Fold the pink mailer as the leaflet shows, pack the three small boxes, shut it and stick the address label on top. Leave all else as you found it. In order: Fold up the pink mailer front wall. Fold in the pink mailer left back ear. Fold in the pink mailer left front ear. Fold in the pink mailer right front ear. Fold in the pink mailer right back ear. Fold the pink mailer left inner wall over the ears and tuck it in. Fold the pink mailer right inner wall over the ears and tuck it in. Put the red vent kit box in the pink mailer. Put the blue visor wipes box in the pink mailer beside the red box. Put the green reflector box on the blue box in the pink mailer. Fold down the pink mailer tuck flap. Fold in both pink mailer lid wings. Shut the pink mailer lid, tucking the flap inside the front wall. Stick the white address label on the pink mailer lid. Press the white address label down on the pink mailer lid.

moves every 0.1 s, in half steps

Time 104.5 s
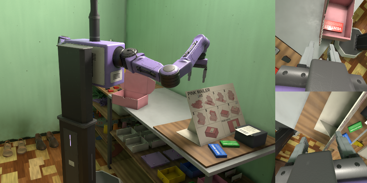C517 R588583578499600501595501468071e537562520 L461607728548582469446500416036e360548710

R555530353498480498500e445498458
R541548354498478498500e443508462
R530564358498476498500e444532470
R517586367498474500500e443548476
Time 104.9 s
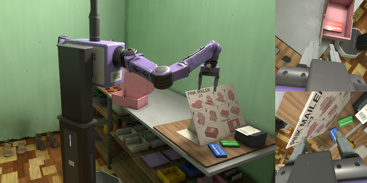C517 R596590553500600501598501480071e527564514 L461607728548582469446500416036e360548710

R506602377498474500500e444568486
R501616389498476500500e449580498
R500624399498478500500e455592511
R504626413498480500500e469592524
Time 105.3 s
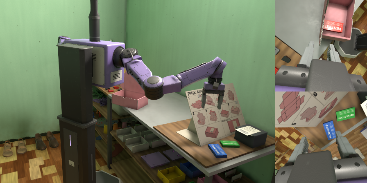C517 R597609533499600501600501495071e519577513 L461607728548582469446500416036e360548710

R512620426498482500500e482582532
R517608438498486500500e496566535
R522594447498490498500e506550534
R523578455498494498500e511536529
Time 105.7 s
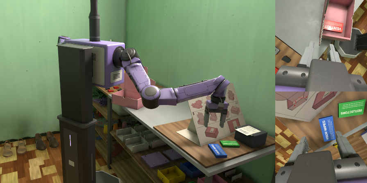C517 R599628521499600501600501504071e517589518 L461607728548582469446500416036e360548710

R524566461498494498500e517524524
R526558465e520512520
R524552467500496500500e522506518
R517536476
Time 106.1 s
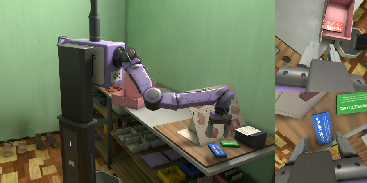C517 R604639515499600501600501507071e521592522 L461607728548582469446500416036e360548710

hold
hold
R500500500498500498500
hold
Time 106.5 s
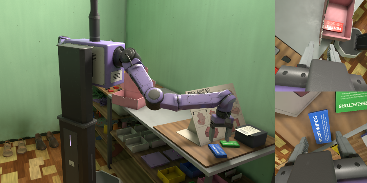C517 R605641513499600501600501508071e522592523 L461607728548582469446500416036e360548710

hold
R500532500
R500562500500498500500
R500576500e500502502
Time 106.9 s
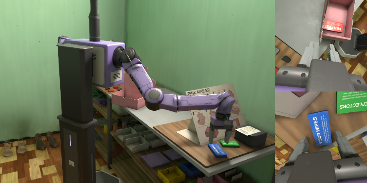C517 R605646514500600500600500508071e522593524 L461607728548582469446500416036e360548710

R500564500
R500546500
R500532500
R500518500
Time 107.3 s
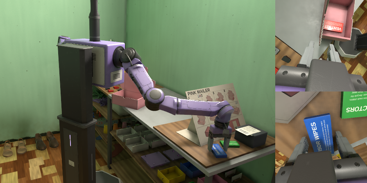C517 R605656514500600500600500509071e522593524 L461607728548582469446500416036e360548710

R500508500
hold
hold
R500500500500500500481
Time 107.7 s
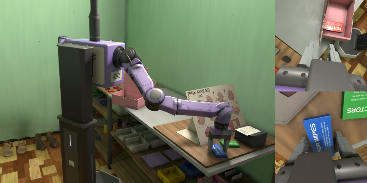C517 R605657514500600500600500509071e522593524 L461607728548582469446500416036e360548710

hold
hold
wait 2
R500496500
R500488500
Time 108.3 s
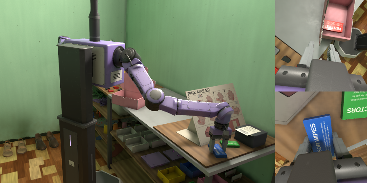C517 R605657514500600500600500509054e522593524 L461607728548582469446500416036e360548710

R500470500
R500452500e497492490
R498438500e497490490
R498438500e499488490
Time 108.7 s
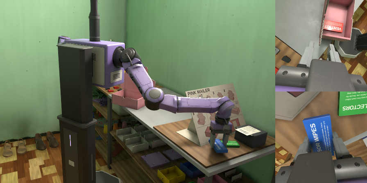C517 R605648514500600500600500509054e522592523 L461607728548582469446500416036e360548710

R500456500e499490492
hold
hold
hold
hold
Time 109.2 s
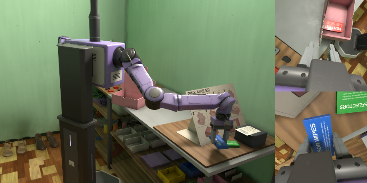C517 R605644514500600500600500509054e521591522 L461607728548582469446500416036e360548710

R487474510500502500500
R476446519
R467426524500504500500e471488477
R465422526e473484477
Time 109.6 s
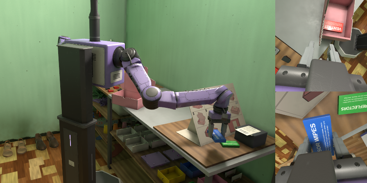C517 R601636517500600500600500507054e518589519 L461607728548582469446500416036e360548710

R467424526500504502500e477480478
R467424526500504502500
R467424526500506502500
R465422528
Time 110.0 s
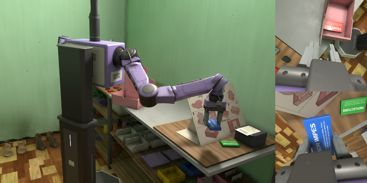C517 R595622521500600500600500504054e514585515 L461607728548582469446500416036e360548710

R460412535502506500500e478454470
R455404544502506500500
R451398550502508502500
R448396554500508502500
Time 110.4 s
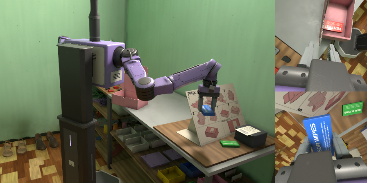C517 R588605529500600500600500500054e510575509 L461607728548582469446500416036e360548710

R445390565500508502500
R441388579500510502500e485406478
R437392596500512502500
R436402606500514502500
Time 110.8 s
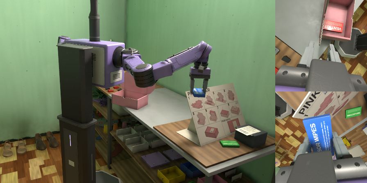C517 R577586543500600499600500493054e507559505 L461607728548582469446500416036e360548710

R435420620502516502500
R439438630502518502500
R442464640502520502500
R444488645502520502500e561458525
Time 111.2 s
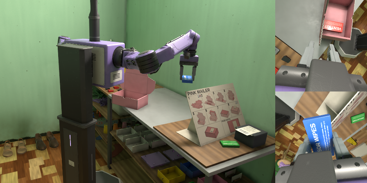C517 R567576565500600500598500482054e510544506 L461607728548582469446500416036e360548710

R447514649502520502500
R447530649502520502500
R446544645502520500500
R444550641502518500500
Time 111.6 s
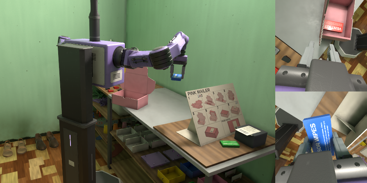C517 R558582591500600499596500471054e525540513 L461607728548582469446500416036e360548710

R442556640502516500500
R437560636502516502500
R433562633502516502500
R429560631502516500500
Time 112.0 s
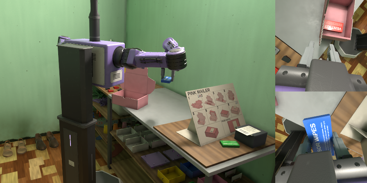C517 R547592614499600499592500461054e546544529 L461607728548582469446500416036e360548710

R422560630502514500500
R418558628504512500500
R414558625504512500500
R411558621502512500500
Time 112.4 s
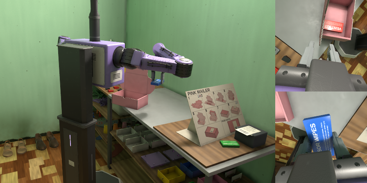C517 R534603636500600500589500454054e560558555 L461607728548582469446500416036e360548710

R409562619502510500500
R409566617502510500500
R411570615502508500500
R412574611502508500500e466560637
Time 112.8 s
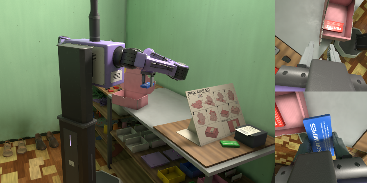C517 R518615657500600499586500449054e561569582 L461607728548582469446500416036e360548710

R414578609502506500500e452564626
R417584604502506500500e442566611
R428582595e440558593
R439582582504504500500e440552575
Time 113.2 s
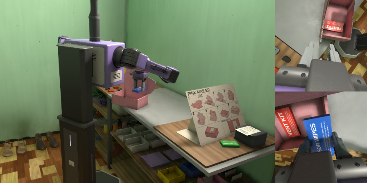C517 R505629675500600499584500446054e552580603 L461607728548582469446500416036e360548710

R451584566e444550553
R462588553e448548538
R478596533e457550515
R490602515e468548500
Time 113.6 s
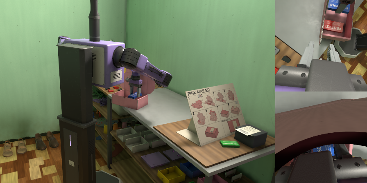C517 R499645683500600500584500446054e543588611 L461607728548582469446500416036e360548710

R498590502e477540491
R500572500e483530490
R500550500e487522493
R500536500
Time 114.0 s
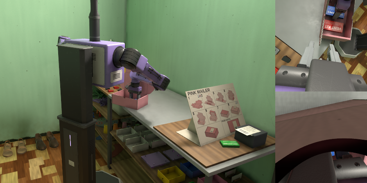C517 R499657683500600500584500446054e539594610 L461607728548582469446500416036e360548710

R500522500
R500510500500500500514
hold
hold
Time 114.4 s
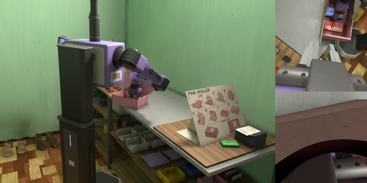C517 R499659683500600500584500446054e538595610 L461607728548582469446500416036e360548710

hold
hold
hold
hold
hold
